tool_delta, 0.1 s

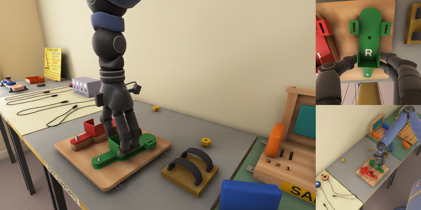R -110 267 434, 1 100 1, 68 0 -73, 52, tips 0 -38 176, 15 37 178, -15 37 178. Camera 1112, 0 34 94, 100 0 0

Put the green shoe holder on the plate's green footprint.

R500500506500500500485t500520495i500485497m500484497
